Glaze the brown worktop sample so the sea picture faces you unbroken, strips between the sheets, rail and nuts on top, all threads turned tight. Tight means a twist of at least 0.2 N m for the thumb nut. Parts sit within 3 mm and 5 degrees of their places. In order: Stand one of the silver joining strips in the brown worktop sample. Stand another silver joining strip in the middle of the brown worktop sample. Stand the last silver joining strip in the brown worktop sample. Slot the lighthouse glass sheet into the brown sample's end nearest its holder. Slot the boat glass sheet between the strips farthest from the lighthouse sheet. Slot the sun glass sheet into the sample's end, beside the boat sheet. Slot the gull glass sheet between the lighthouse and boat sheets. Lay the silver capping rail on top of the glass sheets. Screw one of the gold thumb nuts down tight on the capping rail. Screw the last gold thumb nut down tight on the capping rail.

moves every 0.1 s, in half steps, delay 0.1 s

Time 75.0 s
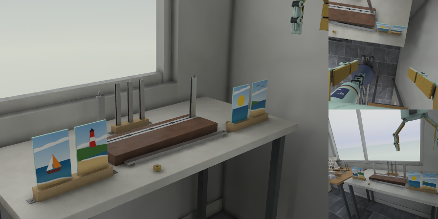C518 R629540584500600500575500566176e639385489

hold
B505500500
B518500500
B532500500
B542500500
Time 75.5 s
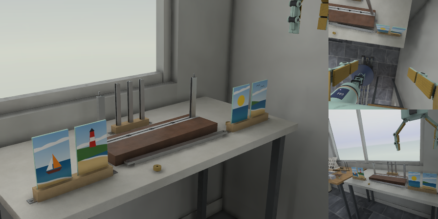C518 R626539587500600501575500566176e637385491

B541500500
B532500500
B516500500
hold
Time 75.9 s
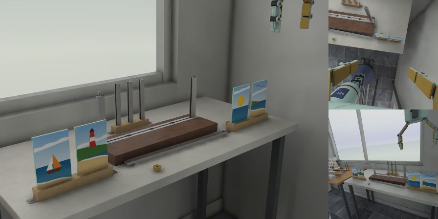C518 R615540600500600500575500566176e626385504

hold
hold
hold
hold
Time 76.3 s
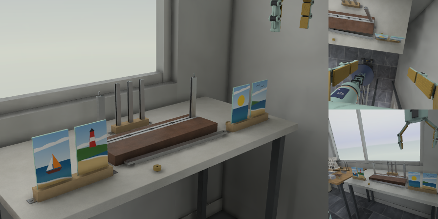C518 R616540599500600500575500566176e626385504

R487504502500496500460
R472510507500490500460
R447516514500484500460
R425522518500476500460
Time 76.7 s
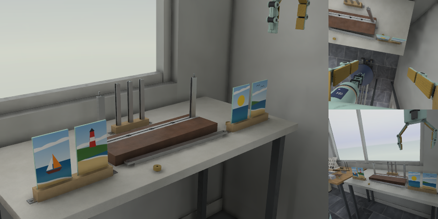C518 R612541600500600500572500569170e624386506

R401530524500468500460
R383536529500462500460
R374538532501460501460
R373540531502458504460
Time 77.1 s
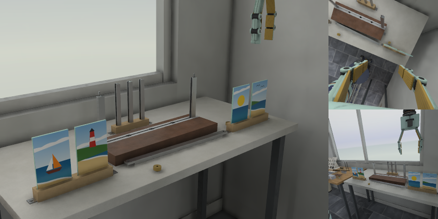C518 R590547606502600499553500585113e614391514

R373540531502458504460
R370540531502458504460
R370540531502458504463
R371540533502458504500
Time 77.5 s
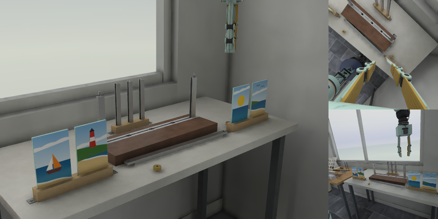C518 R562556612502600499524501597055e598400524

R371540533503458505500
R370540531503458505500
R371540533503458505500
R370542534502458504500
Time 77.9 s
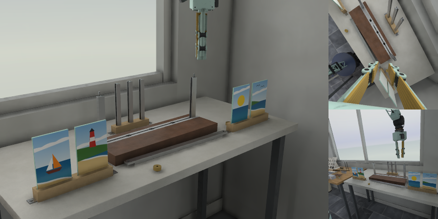C518 R534564619502600499492501600040e582412533

R371540533502458504500
R370540534503458505500
R372540535503458505500
R373540534503458505500
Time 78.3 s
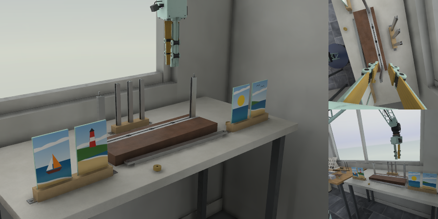C518 R507573626502600498462502592040e564428541

R381538531503462505500
R398536527503468505500
R425534521503476505500
R450534514503484505500
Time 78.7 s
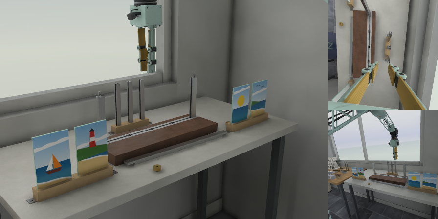C518 R483581632502600498439503579040e549448547

R476524508503492505500
R493516505
hold
R501500501
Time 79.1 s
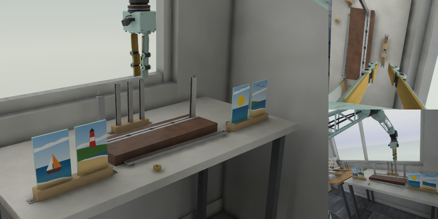C518 R478586633501600499435501576040e544455548

R501498501501500501500
R501500501
hold
hold
R501512499
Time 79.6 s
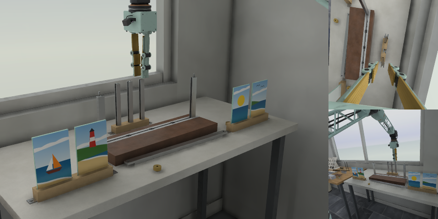C518 R478586633500600500434500576040e545453548

R503526497500498500500
R501550499
R500570500
R500594500
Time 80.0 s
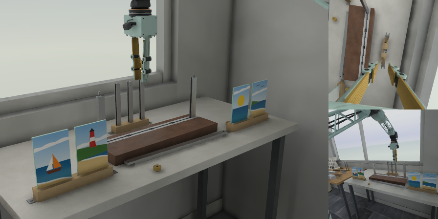C518 R478591633500600500434500575040e544456549

R500610500
R500608500
R500594500501500501483
R500572500
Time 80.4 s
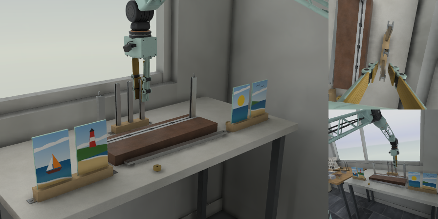C518 R478613633501600499434501575040e540468554

R500552500
R500530500
R500514500501500501477
hold
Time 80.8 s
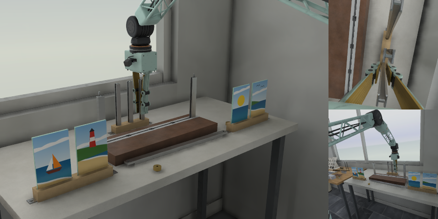C518 R478625633501600499434501575023e539475556

hold
hold
hold
hold
R500490500
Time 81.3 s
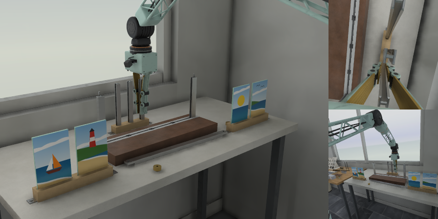C518 R478626633500600500434500575012e539475556

R500476500
R500452500
R503438500
R514440494
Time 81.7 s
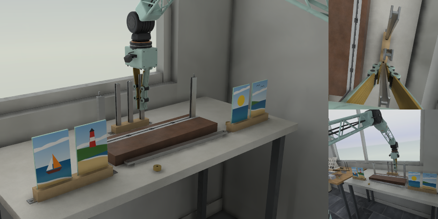C518 R478619633500600500434500575012e540471555

R529454483
R551474470
R570488461
R588498453
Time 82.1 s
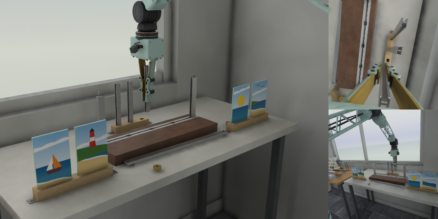C518 R487611628499600501434499575012e544459551

R596500447
R588502450
R571506459
R548518473
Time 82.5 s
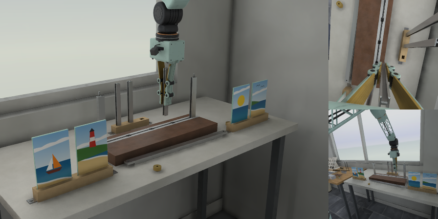C518 R506611618498600502434497575012e554444548

R529528486
R512524495
R503514497
R499506499500502500500
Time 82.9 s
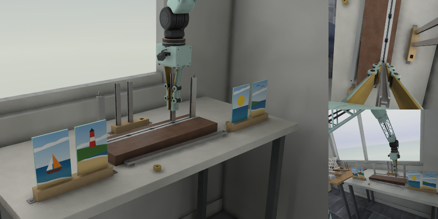C518 R511615615500600500434500575012e556443549

hold
hold
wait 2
R501502501
R503504500
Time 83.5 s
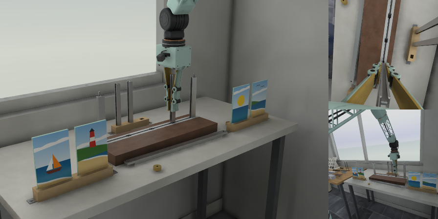C518 R511616614500600500435500576012e556444549

R503508500
R500510500
R500510500
R500514500
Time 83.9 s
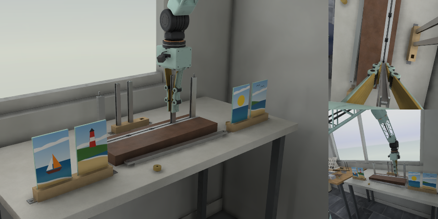C518 R511617614500600500435500576012e556445550

R500500500
hold
hold
hold
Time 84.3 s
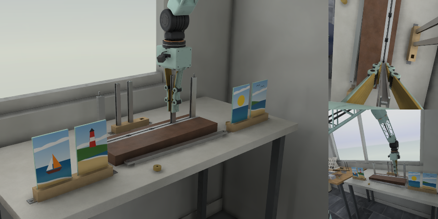C518 R511617614500600500435500576012e556445549

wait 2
R500496500
R500494500
R500494500
hold
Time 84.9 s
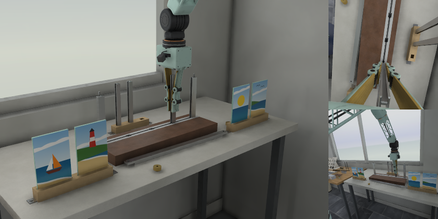C518 R511616614500600500435500576012e556444549

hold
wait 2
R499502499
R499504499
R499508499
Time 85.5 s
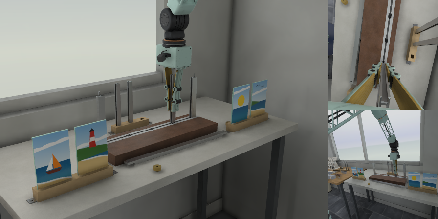C518 R511616614500600500435500576012e556444549

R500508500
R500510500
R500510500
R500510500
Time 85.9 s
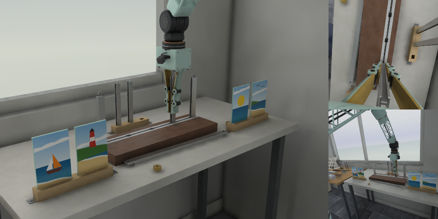C518 R511619614500600500435500576012e555445550

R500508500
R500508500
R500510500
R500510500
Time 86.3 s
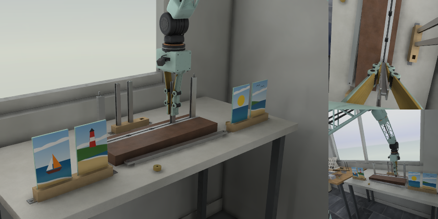C518 R511621614500600500435500576012e555447550

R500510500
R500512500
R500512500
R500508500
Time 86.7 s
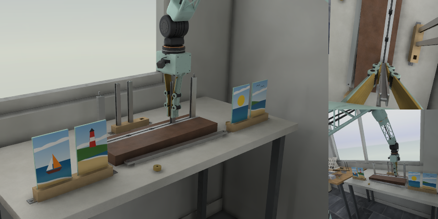C518 R511623614500600500435500576012e554448551

hold
hold
R500502500500500500527
hold
hold
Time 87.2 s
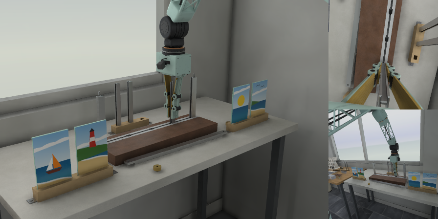C518 R511623614500600500435500576014e554449552

R500500500
hold
hold
R500498500
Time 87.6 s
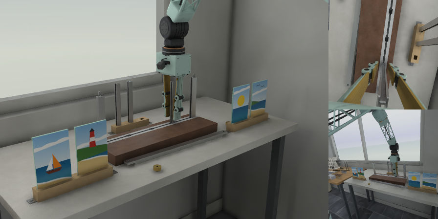C518 R511624614500600500435500576040e554449552

R500488500
R500472500
R500448500
R500426500
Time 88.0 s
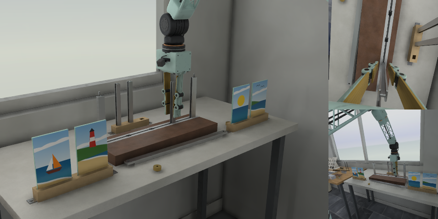C518 R511620614500600500435500576040e555447551

R500402500
R500386500
R500382500
R497392500
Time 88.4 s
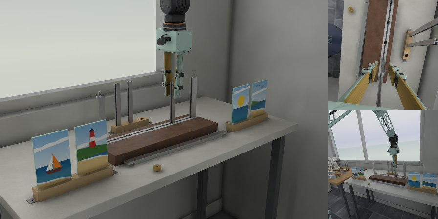C518 R511598614499600501435499576040e560435544

R483418504
R464442508
R434472514
R408490519
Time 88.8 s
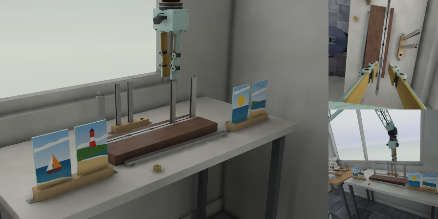C518 R506581615499600500435499576040e562426537

R384502522
R377504524
R382506521501498501500
R396510520
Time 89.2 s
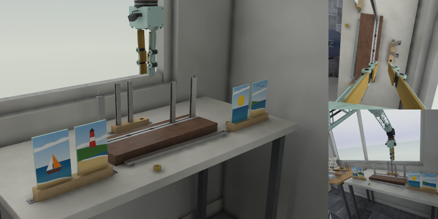C518 R482580620501600499434502576040e549439540

R423518514
R451526510
R476524506
R489516503
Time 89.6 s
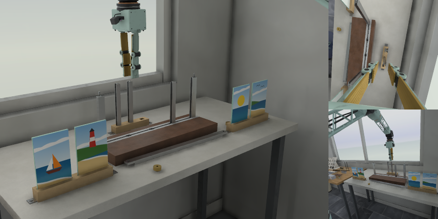C518 R468584623501600499434502575040e539452542

hold
R500502500501500501500
hold
hold
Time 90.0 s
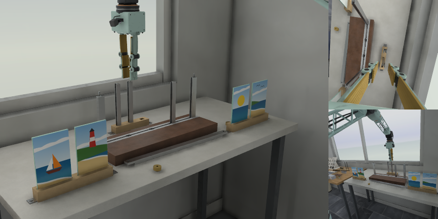C518 R467585623500600500434500575040e539453542

hold
R499514501
R499528501
R499552501
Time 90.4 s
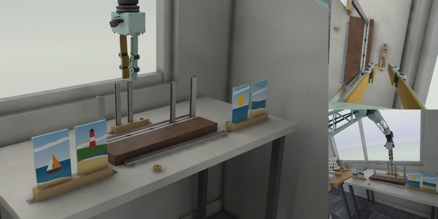C518 R467587623500600500434500575040e539453542

R500570500
R500594500
R500610500
R500610500
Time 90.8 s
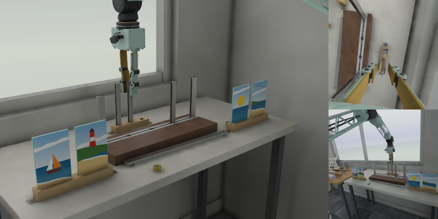C518 R467604623501600499434501575040e536461545

R500596500501500501483
R500572500
R500550500
R500530500
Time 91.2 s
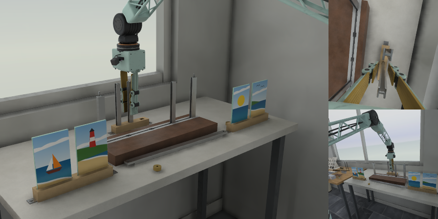C518 R467623623501600499434501575033e532473549

R500516500501500501473
R500506500
hold
hold
